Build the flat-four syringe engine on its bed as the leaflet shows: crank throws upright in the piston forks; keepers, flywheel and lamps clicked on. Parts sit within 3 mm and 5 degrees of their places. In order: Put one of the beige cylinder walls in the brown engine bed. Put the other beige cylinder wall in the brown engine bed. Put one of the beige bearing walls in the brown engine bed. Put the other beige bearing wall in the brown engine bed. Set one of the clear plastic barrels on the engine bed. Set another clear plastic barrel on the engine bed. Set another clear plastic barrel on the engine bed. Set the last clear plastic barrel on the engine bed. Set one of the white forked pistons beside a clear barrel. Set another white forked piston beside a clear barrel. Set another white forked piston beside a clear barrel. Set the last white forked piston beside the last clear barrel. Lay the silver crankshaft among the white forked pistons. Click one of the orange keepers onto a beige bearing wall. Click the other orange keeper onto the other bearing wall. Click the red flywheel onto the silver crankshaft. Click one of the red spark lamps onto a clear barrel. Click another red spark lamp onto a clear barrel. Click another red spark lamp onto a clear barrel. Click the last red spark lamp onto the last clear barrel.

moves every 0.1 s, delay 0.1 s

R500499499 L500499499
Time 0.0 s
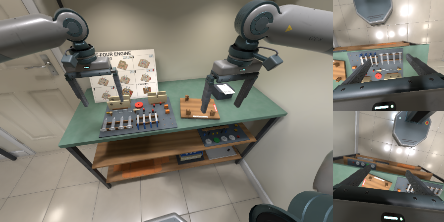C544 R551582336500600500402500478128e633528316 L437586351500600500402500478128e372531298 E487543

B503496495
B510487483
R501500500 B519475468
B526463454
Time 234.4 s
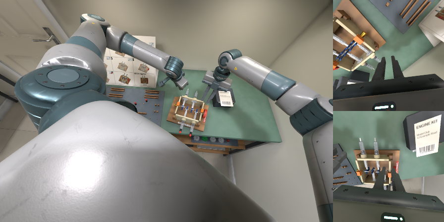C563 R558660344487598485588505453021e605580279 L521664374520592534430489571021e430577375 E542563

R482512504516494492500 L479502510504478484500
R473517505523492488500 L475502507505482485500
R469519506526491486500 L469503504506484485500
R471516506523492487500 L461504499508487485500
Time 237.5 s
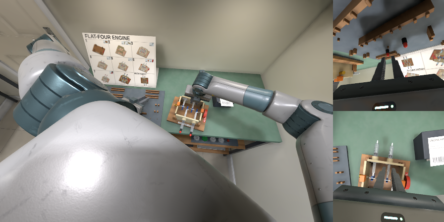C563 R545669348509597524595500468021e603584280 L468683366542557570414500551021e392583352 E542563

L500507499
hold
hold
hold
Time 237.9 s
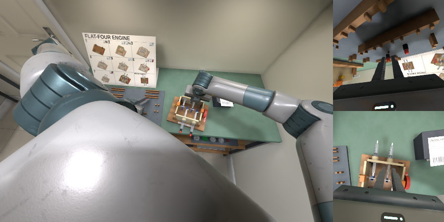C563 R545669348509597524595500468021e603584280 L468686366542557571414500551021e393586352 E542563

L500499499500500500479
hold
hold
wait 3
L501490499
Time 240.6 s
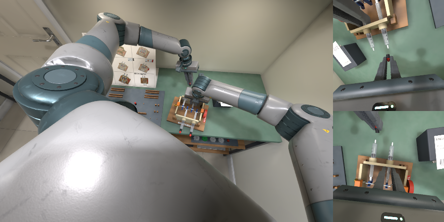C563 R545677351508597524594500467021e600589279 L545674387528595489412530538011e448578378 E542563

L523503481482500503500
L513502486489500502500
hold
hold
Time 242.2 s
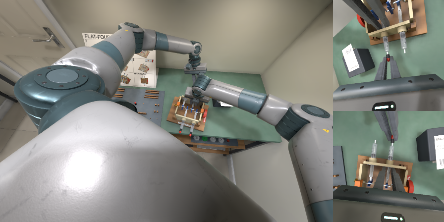C563 R545677351508597523594500467021e600588280 L554677378523590464411535530011e464585376 E542563

L500503497488505504500
L500503497484506505500
L500502497484506506500
L501501497485506505500
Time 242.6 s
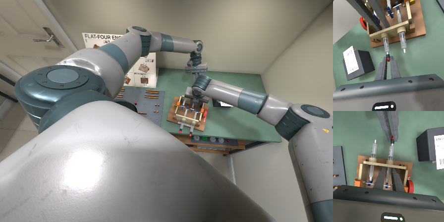C563 R545677351508597523594500467021e600589280 L554678378517585451411535529011e473589374 E542563

L501501498487506505500
L500500497489504504500
hold
L500499497498501501500
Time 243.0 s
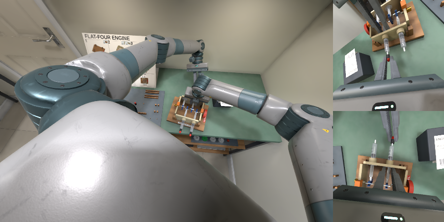C563 R545677351508597523594500467021e600588280 L555679377508576435411535529011e492593368 E542563

hold
hold
hold
hold
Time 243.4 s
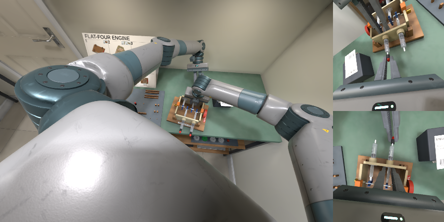C563 R545677351508597523594500467021e600588280 L555679377507574433411534530011e495593366 E542563

L498498495
L497497492
R502499504 L496497490
R502499506 L497498490
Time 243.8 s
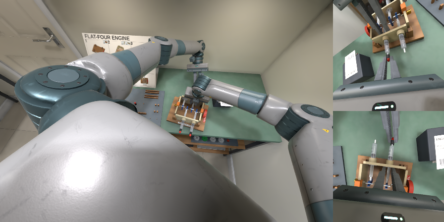C563 R545677351508597523594500467021e599588280 L554679376506575434411534530011e493593367 E542563

R503498507 L497498490
R505497509 L496499488e494499502
L496499488
R506497508 L497500489
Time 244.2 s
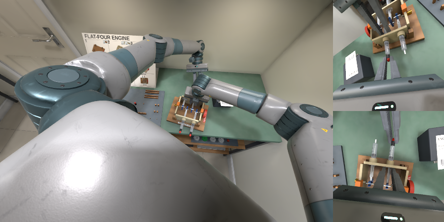C563 R544678351507597522594501467021e599588280 L553678375508576435411535529011e487592369 E542563

R505497505 L499501494
R504497502 L501501499
R503497499 L501501502
R502498497 L502499503
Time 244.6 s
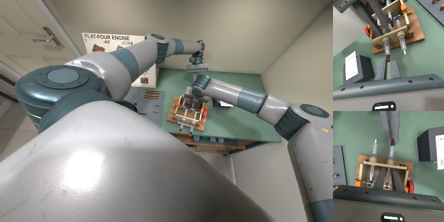C563 R545677351507597522594500467021e599588280 L554678375507574434411535529011e489592369 E542563

R500499497 L502499504
L501498504
hold
hold
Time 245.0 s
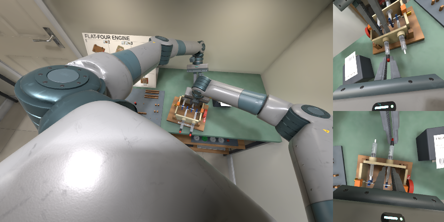C563 R545677351508597524594500467021e600589280 L554679375506574433411534530011e493593367 E542563

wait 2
L500498501
L500498499502499499510
L499498499
L499497498
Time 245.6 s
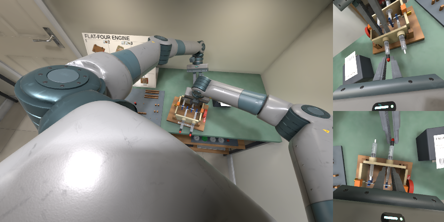C563 R545677350508597524594500467021e600589279 L554679375506574433411534530021e491593368 E542563

R499498496 L499492502
R499496494 L498487507
R499488493 L498485509
R499478494 L498486507
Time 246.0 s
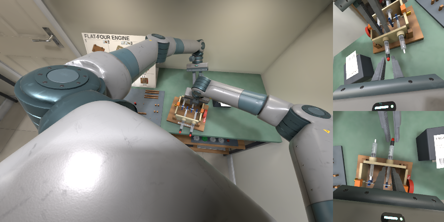C563 R545677350508597524594500467021e600589279 L554677375507575434411535529021e490592368 E542563

R499470496 L495485502501501500500
R499469497 L490483496502501500500
R499472498 L481482489503502499500
R500476498 L472482483504503498500e447486516
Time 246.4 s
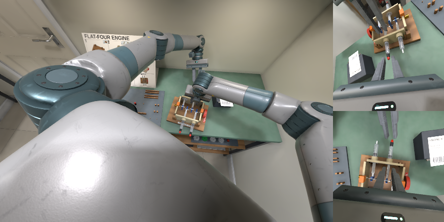C563 R544668348508597525594501467021e602584279 L552672378507575435411534530021e486589371 E542563

R500484498 L463484478506505497500e438483515
R500490498 L456485474508506496500e432481512
L448486469509507496500e429482508
L441487465510507496500e423482502
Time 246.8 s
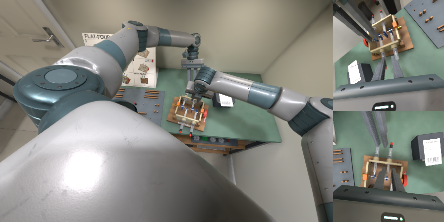C563 R544662348508597524594500467021e604580280 L543667373506579439413534536021e465583377 E542563

L435489462510508496500e423481497
L431493460511509496500e426481492
L433496460511510496500
L438499463510509497500
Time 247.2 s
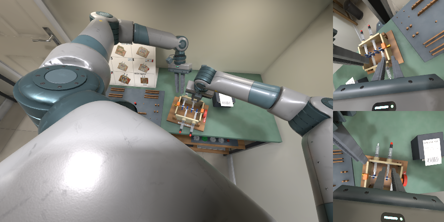C563 R544662348508597524594500467021e604580280 L522663362505586450419533548021e437575377 E542563

L445503467508508497500
L454506473507507498500
L465509479505506499500
L477511485504504500500
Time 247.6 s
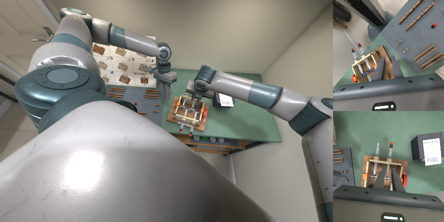C563 R545662348508597524594500467021e604580280 L499664349505592461427529561021e417571372 E542563

L486511490502502500500
hold
hold
hold
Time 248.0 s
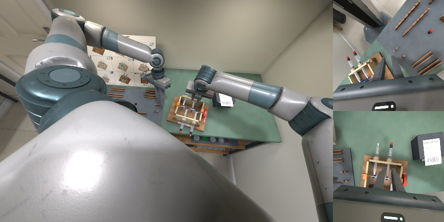C563 R545662348508597524594500467021e604580280 L492668346504593465429528565021e412571369 E542563

hold
R500499499
R500500499 L500500499
Re498496501 Le504497502
Re497495501 Le505494502
Re496493500 Le506492502
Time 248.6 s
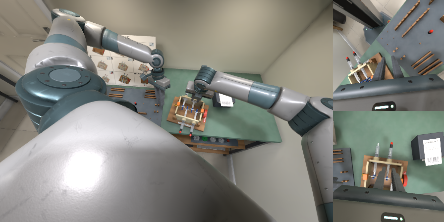C563 R545663348508597524594500467021e604581280 L492669345504593464429528565021e412571369 E542563

Re495493499 Le506491501
Re495492498 L500500499e507490501
Re494491498 Le508488501
Re494491498 Le508488501
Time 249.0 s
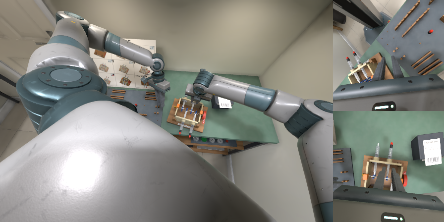C563 R545669348508597524594500467021e603584280 L492675346504593464429528565021e414574370 E542563

Re494491498 Le508488501
Re494492498 L500499498e507489500
Re495493498 L500498499e506491500
R500498498e496495499 Le505493500
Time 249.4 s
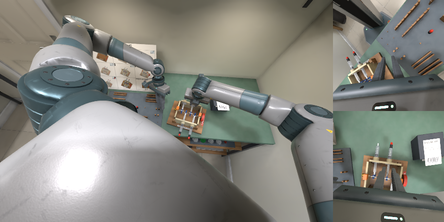C563 R545677348508597524594500467021e601589279 L492683345504593464429528565021e416577370 E542563

Re497496500
hold
hold
hold
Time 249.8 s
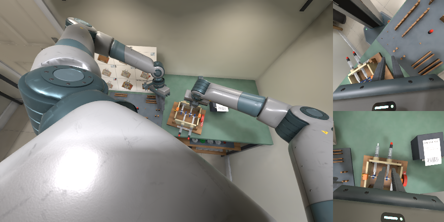C563 R545680348508597524594500467021e601590278 L492686346504593464429528565021e417578370 E542563

L501498510507496502500
L501498521514492504500
L500499529520488506500
L498500531523487506500
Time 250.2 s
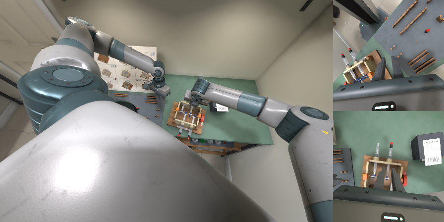C563 R545680348508597524594500467021e601590278 L492686350503596474425519563021e417578370 E542563

R500499499 L495500529524486505500
L493500526524486503500
L490500522524486502500
R498499499 L487500519524486501500
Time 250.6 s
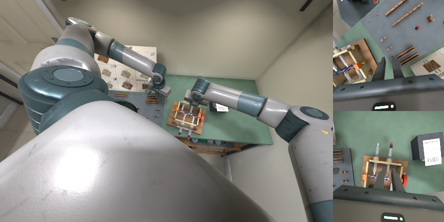C563 R545680348508597524594500467021e600590278 L491686359500600498416501554021e417578370 E542563

R490503502 L484500515524486500500
R480508505 L481500512524486499500
R470513508 L478501508524487498500
R468514509501499499500 L475502506524487498500
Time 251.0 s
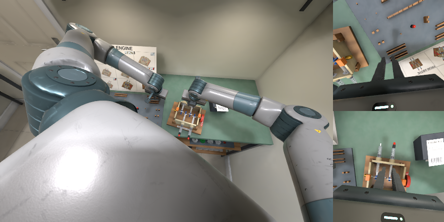C563 R540682350508597524594500467021e597591280 L485687367497595530407486534021e415582368 E542563

R471512508 L472502502524488497500
R478509505 L470502499524488496500
R488505503 L466503495525488495500e495525486
L463504492526489494500e495528484
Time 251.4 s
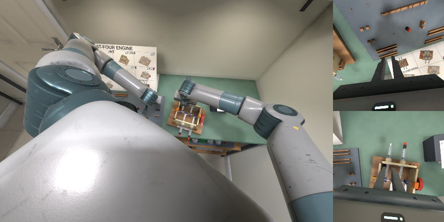C563 R531686353509597525595500468021e588595283 L475688368494583555403484515021e413589364 E542563

L458506488527489493500e494531480
L454507485527490492500e492534475
L454509482525491492500e493534474
L458510482522493492500e491533471
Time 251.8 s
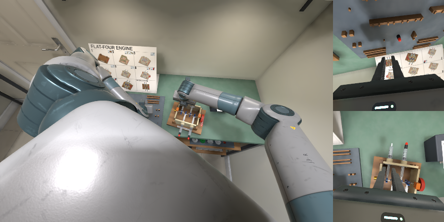C563 R531687353509596525595500468021e586596283 L460691364492563577400491497021e411600357 E542563

L468511484516495494500e489528472
L478511489511497496500e489521475
L489508493e493512484
hold
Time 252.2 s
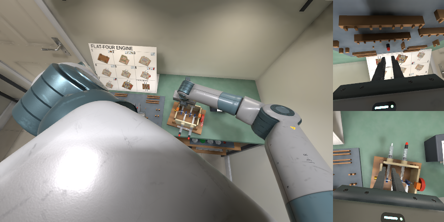C563 R531687353509596525595500468021e586596284 L449695360492548587400499491021e407610348 E542563

hold
L500499499
hold
L499500499
L499508499e499506494
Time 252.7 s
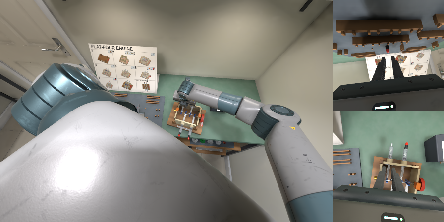C563 R531687353509596525595500468021e586596283 L448696360492547588400500491021e406611346 E542563

L499517499501499500500e497511489
L499520499e497513486
L499518499e498511488
L500512499e497506491
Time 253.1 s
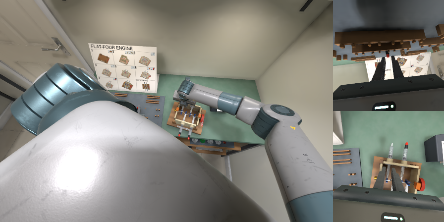C563 R531687353509596525595500468021e586596284 L448701360491546588401500490021e406614342 E542563

L501508498e497504493
hold
L500500499
hold
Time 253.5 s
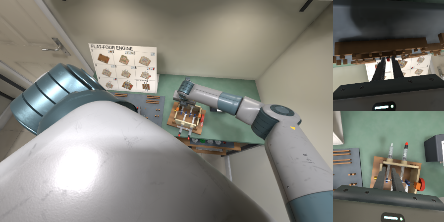C563 R531687353509596525595500468021e586596284 L448704360491547588401500490021e405617339 E542563

L500499499500500500479
hold
hold
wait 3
L502491500499500500500
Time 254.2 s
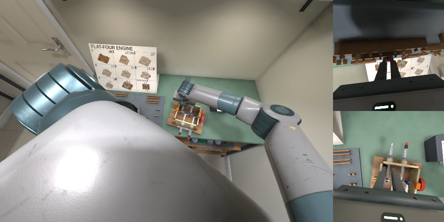C563 R531687353509596525595500468021e586596284 L448704360491547588401500490011e405617339 E542563

L505485502497501499500
L514482509493501499500
L526485516488502498500
L541488527481503498500
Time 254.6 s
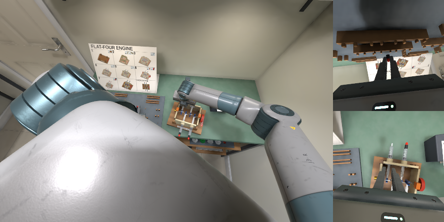C563 R531687354509596525595500468021e586596284 L450701361492550586400500490011e404613342 E542563

L553489533474505497500e505460536
L561490537470506496500e509456538
L565491538468507496500e513458537
L568492537468507496500e519465533
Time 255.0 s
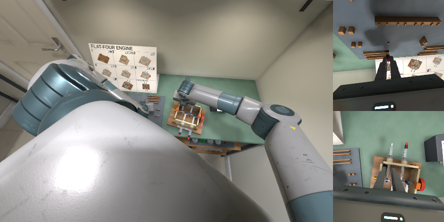C563 R531687353509596525595500468021e586595284 L467697372496571570400500495011e405601353 E542563

L569492536468508496500
L570492534468508495500
L570493532469508495500
L568493529471508496500
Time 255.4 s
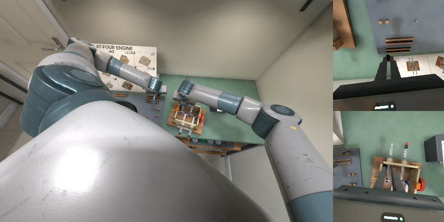C563 R531686353509596525595500468021e586595283 L490695385504593538400503503011e414591363 E542563

L566494524474508497500
L561494518478508497500
L555495512481508498500
L549496506484508499500
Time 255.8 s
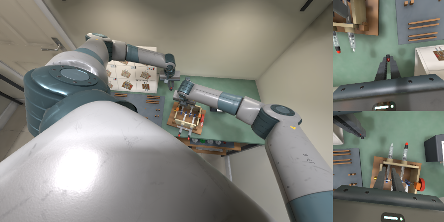C563 R530687353509596525595500468021e586595283 L513694394509599505401509511011e432592370 E542563

L545497501487509501500
L541497495491509502500e556507503
L536497489494509504500e551504501
L531498482498508506500e544503499
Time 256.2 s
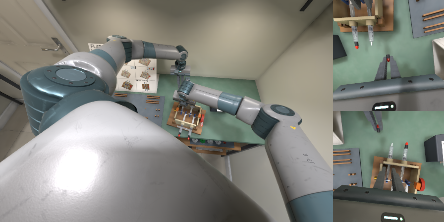C563 R530687353509596525595500468021e586595283 L530693395509599486403511520011e452595372 E542563

R499500498 L526498476501508507500e538502499
R499506498 L518499474504508507500
R500513499 L512498477505507506500
R501519500 L505499484
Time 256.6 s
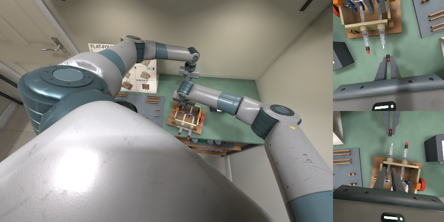C563 R530687353509596525595500468021e585596283 L540693389500599485404504529011e464595372 E542563

R501520501500501500500
R501514502 L500499497500500501500
R502507504
R503501505500500500500
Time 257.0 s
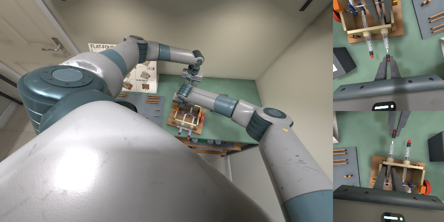C563 R530694354509597524594500467021e582599282 L541693385496599488405500533011e466595372 E542563

R503499505 L500498498
hold
hold
hold
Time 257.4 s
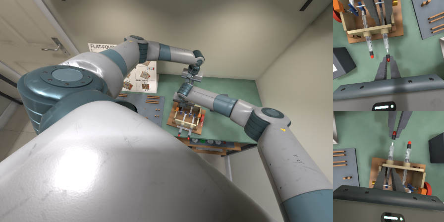C563 R531694355508597524594500467021e581600283 L541693385496599488405500533011e467595372 E542563

hold
L499500497
L498500495499500500500
L498501493
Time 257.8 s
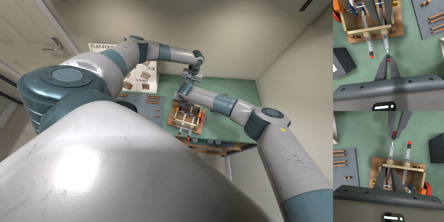C563 R531694356508597524594500467021e581600283 L541693385496599488405500533011e467595372 E542563

L498501493
R501499501 L499502494
L499503496
L499504498
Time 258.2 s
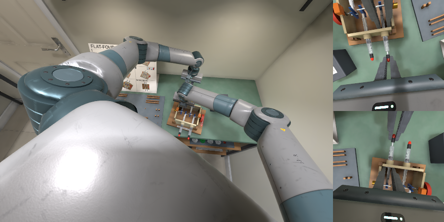C563 R531694356508597524594500467021e581600283 L540693383496599487405500533011e466596372 E542563

L499504498
L500502498498500501500
L500501498496500502500
L499502497491500503500
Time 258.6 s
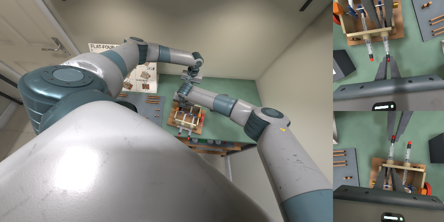C563 R531695356508597524594500467021e581600283 L540695383495599486405500532011e466597371 E542563

L499502498487500505500
L499502498484500506500
L500502498483500506500
L500502498484500506500
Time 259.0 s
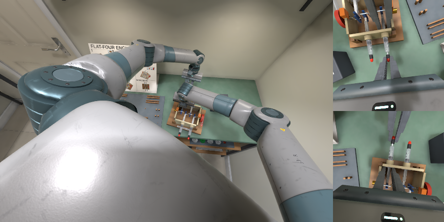C563 R531695356508597524594500467021e581600283 L540695383489595469405500532011e474598370 E542563

L500501497485500505500
L500500497490500504500
L500499498495500502500
hold
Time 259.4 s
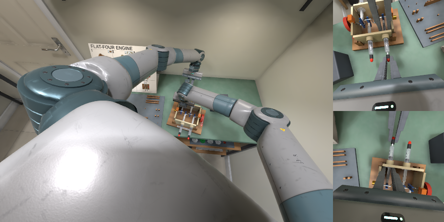C563 R531695356508597523594500467021e581600283 L540696382484587453405500532011e490600364 E542563

hold
hold
L499498495
L498497492
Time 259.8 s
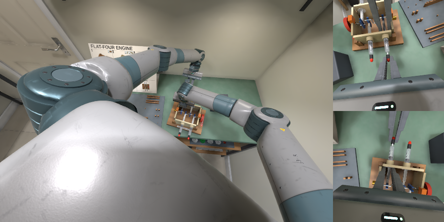C563 R531695356508597524594500467021e581600283 L540696382484587453405500532011e492600364 E542563

R503499503 L497497490
R503498505 L497498490
R503498507 L496498490
R504498508 L496499488
